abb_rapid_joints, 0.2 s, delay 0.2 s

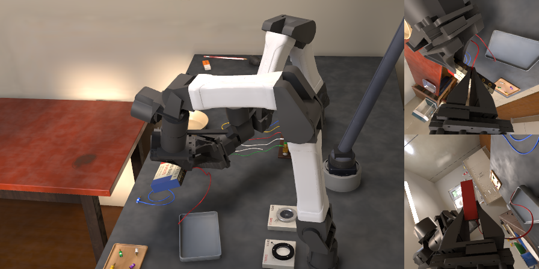R joints 59 23 124 -49 103 -70, 405 115 951, 69 71 -13, -31 13 -94, 21. L joints 14 7 91 65 76 26, 369 158 973, 21 -31 -93, -13 93 -34, 5. Camera 138 1240 1764, 15 -83 -54, -99 -13 -7
T_ROB_R: MoveAbsJ [58.6,22.6,123.9,-48.6,102.9,-69.9], vmax, fine, tool0;
T_ROB_R: g_MoveTo 21.3;
T_ROB_L: MoveAbsJ [14.4,7.4,91.3,64.7,75.8,26.1], vmax, fine, tool0;
T_ROB_L: g_MoveTo 5.3;

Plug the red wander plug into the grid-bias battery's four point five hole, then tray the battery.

T_ROB_R: MoveAbsJ [58.6,22.6,123.9,-48.6,102.8,-69.6], vmax, fine, tool0;
T_ROB_R: g_MoveTo 11.3;
T_ROB_L: MoveAbsJ [14.3,7.9,90.9,64.8,75.6,25.5], vmax, fine, tool0;
T_ROB_L: g_MoveTo 0.0;
